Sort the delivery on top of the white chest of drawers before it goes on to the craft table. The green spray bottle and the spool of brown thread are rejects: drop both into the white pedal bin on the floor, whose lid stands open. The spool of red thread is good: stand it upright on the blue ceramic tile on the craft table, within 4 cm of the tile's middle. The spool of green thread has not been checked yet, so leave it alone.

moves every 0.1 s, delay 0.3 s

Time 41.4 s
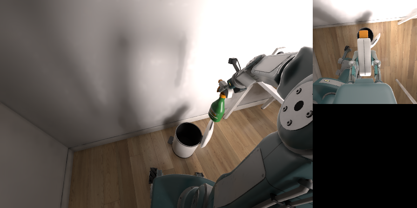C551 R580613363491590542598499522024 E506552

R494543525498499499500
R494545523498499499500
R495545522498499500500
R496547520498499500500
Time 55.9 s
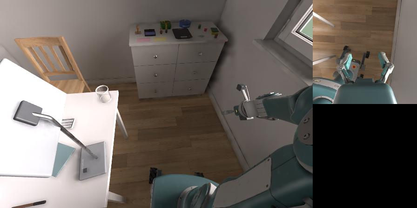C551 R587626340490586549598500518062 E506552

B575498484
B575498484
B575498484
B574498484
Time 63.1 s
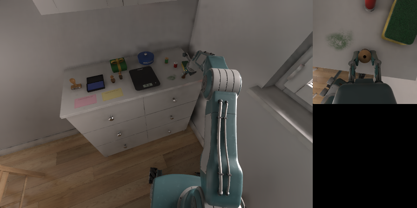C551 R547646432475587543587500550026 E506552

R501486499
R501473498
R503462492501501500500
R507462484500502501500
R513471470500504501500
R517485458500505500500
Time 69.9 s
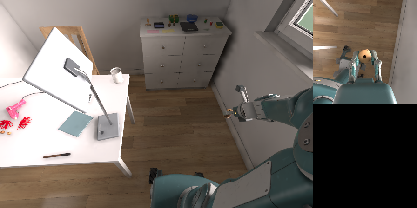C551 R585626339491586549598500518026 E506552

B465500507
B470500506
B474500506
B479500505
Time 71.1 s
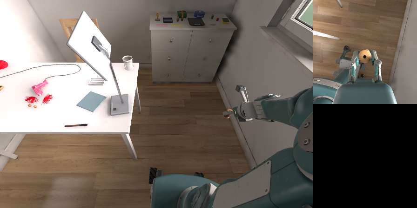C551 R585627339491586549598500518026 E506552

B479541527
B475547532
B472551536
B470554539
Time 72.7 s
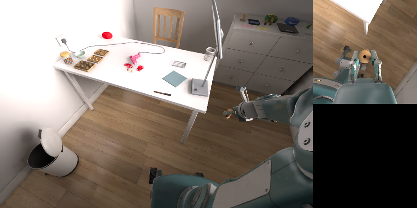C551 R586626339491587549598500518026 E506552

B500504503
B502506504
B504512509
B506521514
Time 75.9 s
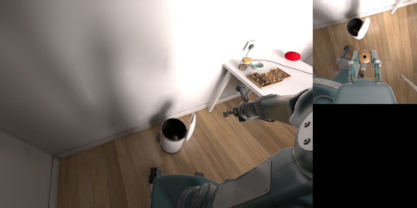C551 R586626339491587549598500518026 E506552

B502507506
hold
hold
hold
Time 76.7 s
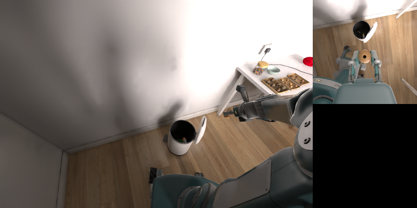C551 R586626339491586549598500518026 E506552

R487528527498497499500
R485532532498497499500
R483535535498497499500
R483535535498497499500
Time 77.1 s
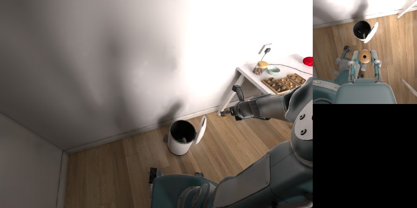C551 R583631343490587548598501519026 E506552

R483535534497497499500
R483536534497497499500
R484537534498497499500
R485538533498497499500
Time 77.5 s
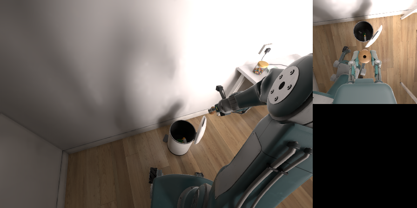C551 R576646357489589544597500524026 E506552

R485539531498497500500
R486540529499497500500
R487543527499497499500
R488544525498498499500
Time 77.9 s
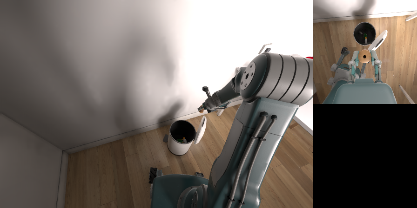C551 R569664372489591539596500528026 E506552

R489545524498498499500
R491546522499498500500
R492548519499498500500
R493549517
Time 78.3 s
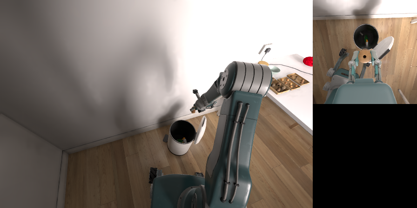C551 R563683384488593536595500532026 E506552

R493550515500499499500
R495550513500499499500
R496551510500499500500
R497552508500499500500
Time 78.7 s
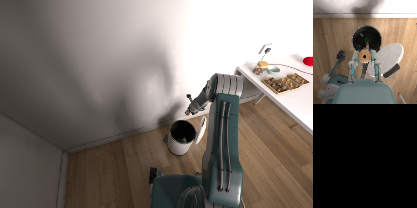C551 R559705393487594533594500535026 E506552

R498552506
R499553504
R500553502
R501553501
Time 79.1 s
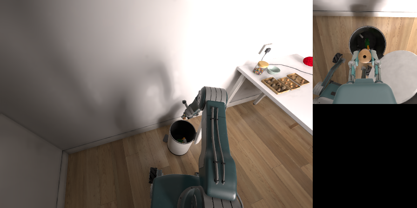C551 R556728397488594532593500536026 E506552

R501552501
R501551501500500500500
R501543500
R501531500501500500536
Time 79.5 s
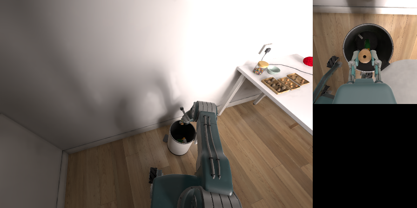C551 R556752398488594532593500537026 E506552

R501515500
R501503500
hold
hold
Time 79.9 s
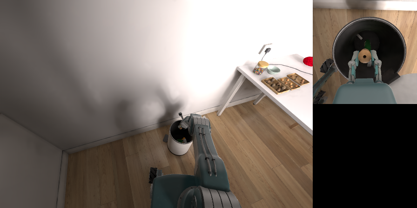C551 R556771399487594531593500537028 E506552

hold
hold
hold
R501484499
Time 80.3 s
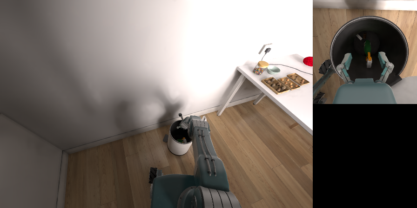C551 R556772399488594532593500537062 E506552

R501469499
R501454500
R500447498
R500443499
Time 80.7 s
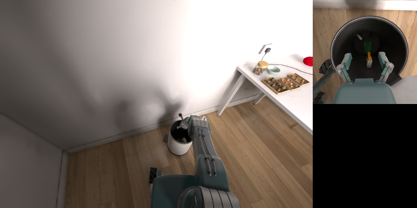C551 R556770398488594532593500537062 E506552

R501443498
R501443497
R502444496499500501500
R503444494500501501500
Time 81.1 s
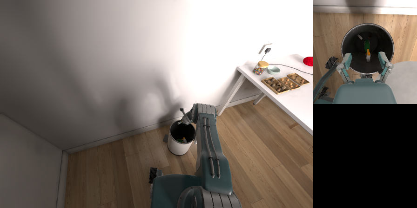C551 R556749399488594532593499537062 E506552

R504444492
R505445490
R506445487500501501500
R508446484501502501500
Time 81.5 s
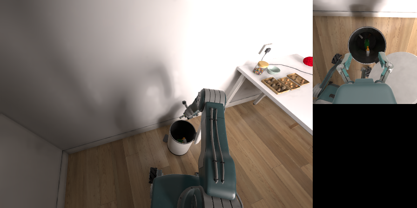C551 R557725398487594533593500536062 E506552

R509446482
R510448480501501500500
R511449478502502500500
R512451475502502501500
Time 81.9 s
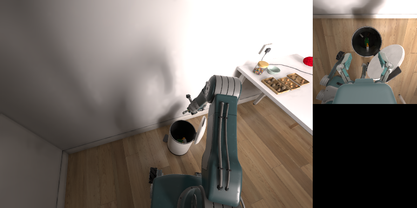C551 R560702393487593534594500534062 E506552

R513452472502503501500
R515455471502503501500
R515456469502503501500
R516457467502503501500
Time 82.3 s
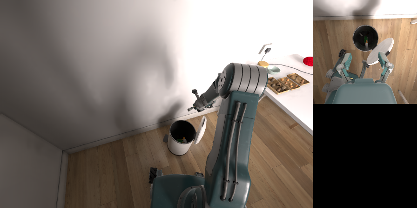C551 R564680384488592537595500532062 E506552

R517459466502503501500
R517460465502503501500
R517460464502503501500
R517460464502503501500
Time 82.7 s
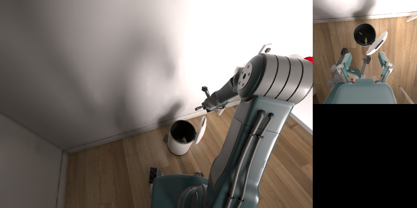C551 R571661371489591541596500528062 E506552

R518461464502503501500
R518461464503503501500
R517462465503504501500
R514469472
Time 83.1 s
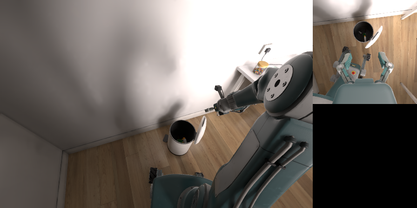C551 R578644356489589545597500523062 E506552

R510477479501502500500
R506487488
hold
R501498500
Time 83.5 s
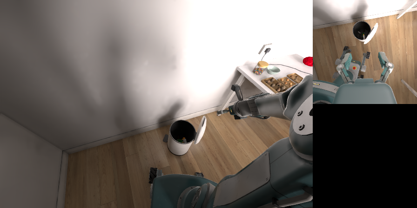C551 R585629342490587549598500519062 E506552

hold
B500499500
B500497498
B499492493
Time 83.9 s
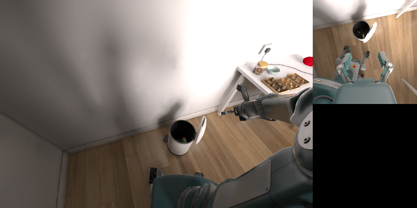C551 R586626339491587549598500518062 E506552

R501499499 B497487488
B496481484
B496476479
B495471474
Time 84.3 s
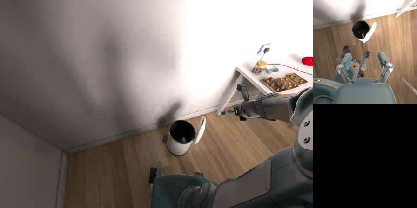C551 R586626339491587549598500518062 E506552

B493466470
B492462466
B491458461
B490454457
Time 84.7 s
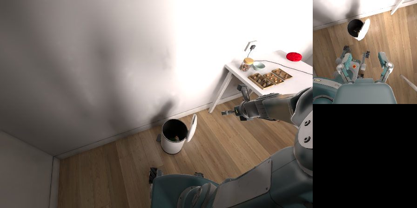C551 R587626339491587549598500518062 E506552

B489449454
B488446451
B488442448
B487439445
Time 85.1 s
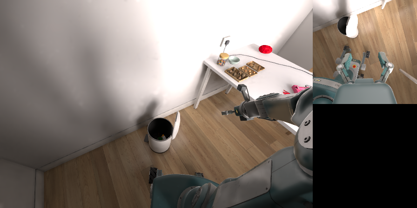C551 R587626339491587549598500518062 E506552

B486436442
B484434440
B484432438
B484431437
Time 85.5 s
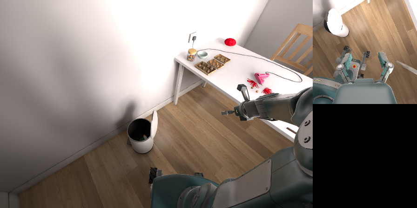C551 R587626339491587549598500518062 E506552

B484430436
B483429434
B483428434
B483427433
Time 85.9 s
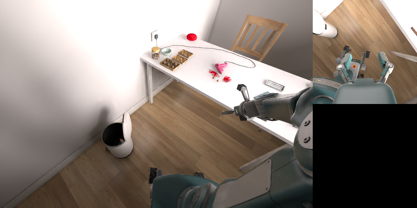C551 R586626339491587549598500518062 E506552

B483427433
B483428434
B483429436
B484431437
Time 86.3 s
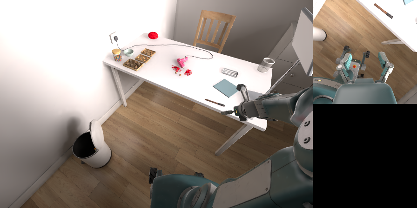C551 R586626339491587549598500518062 E506552

B485433439
B485435440
B485437443
B486440445
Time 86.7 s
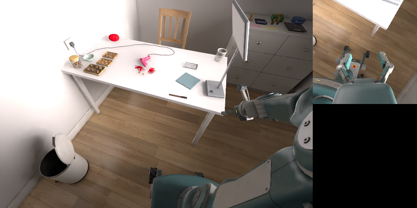C551 R586626339491587549598500518062 E506552

B488444449
B489448452
B490451455
B491455459
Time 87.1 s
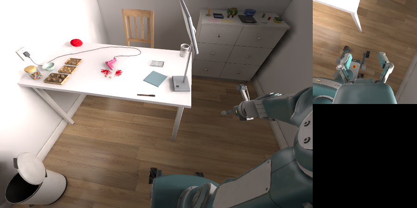C551 R586626339491587549598500518062 E506552

B492460464
B492464467
B494469472
B495474476
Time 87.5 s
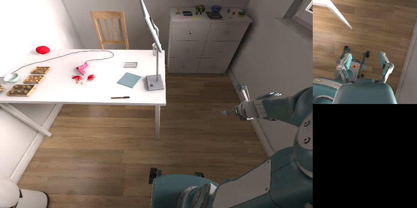C551 R586626339491587549598501518062 E506552

B496479481
B497484485
B498489490
B499495495
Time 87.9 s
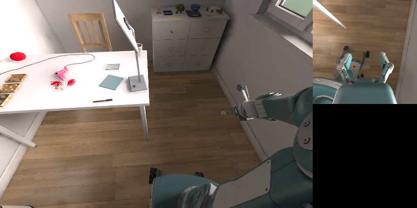C551 R586626339491587549598500518062 E506552

B501499499
B504500500
B508499500
B511499500
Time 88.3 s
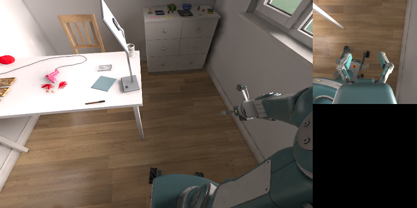C551 R585626339491587549598500518062 E506552

B515499500
B519498500
B522498499
B525498499
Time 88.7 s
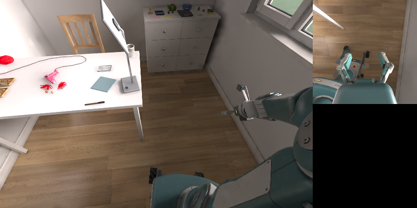C551 R586626339491587549598500518062 E506552

B529499499
B533498500
B536498499
B538498499
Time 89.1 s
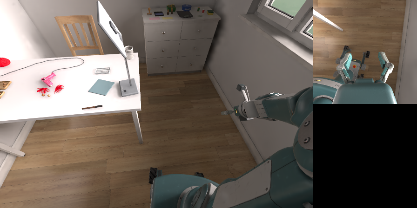C551 R586626339491587549598500518062 E506552

B541497499
B545497499
B548497499
B551497499
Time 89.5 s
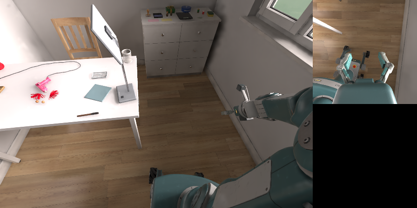C551 R586626339491587549598500518062 E506552

B554496499
B557496498
B558496498
B560496499
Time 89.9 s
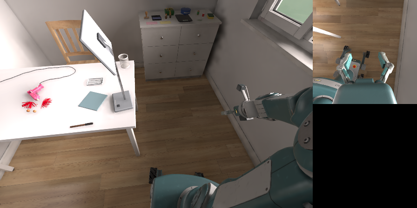C551 R586626339491587549598500518062 E506552

B563496499
B565496498
B568496498
B570496498
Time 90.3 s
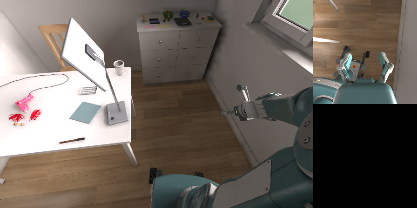C551 R586626339491587549598500518062 E506552

B570495498
B571495499
B572495499
B574495498
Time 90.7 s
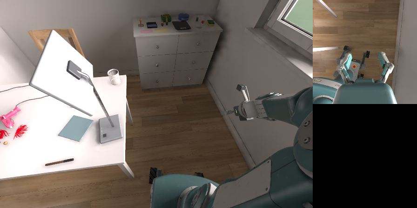C551 R586626339491587549598500518062 E506552

B574495498
B576495498
B576495498
B576495498
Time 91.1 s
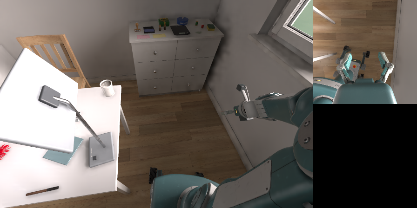C551 R586626339491587549598500518062 E506552

B575495498
B575495498
B576495498
B576496498
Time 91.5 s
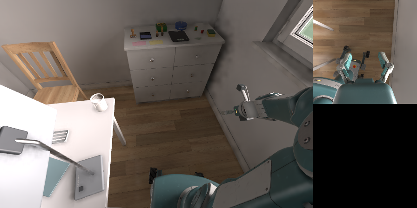C551 R586626339491587549598500518062 E506552

B574496499
B574495499
B573495498
B572495498
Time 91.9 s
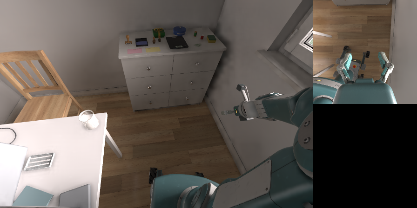C551 R586626339491587549598500518062 E506552

B571495498
B569496498
B568496498
B567496499
